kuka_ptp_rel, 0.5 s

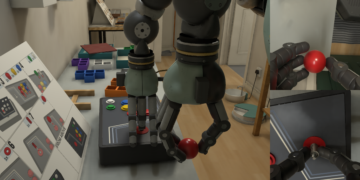R joints 115 -1 -114 92 -65 24 91, 486 60 80, 0 0 -100, -5 100 0, 6, tips 0 -14 144, 23 89 140, 0 10 146, -23 89 140. L joints -37 130 48 131 -71 25 164, 409 264 153, 0 1 -100, -100 -2 0, 29, tips 0 24 145, 23 -17 146, 0 -23 147, -23 -16 146. Torso joints 654. Base. Camera 491 629 404, 2 -92 -38, -100 -1 -1

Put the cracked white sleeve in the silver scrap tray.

R: PTP_REL {A1 3.24, A2 0.75, A3 2.32, A4 -0.11, A5 -2.52, A6 3.38, A7 -0.83}
R: GRIP(0.0)
R: SET_index({index_x 0.0, index_y -7.7, index_z 4.4})
R: SET_ring({ring_x 0.0, ring_y -7.7, ring_z 4.4})
L: GRIP(13.9)
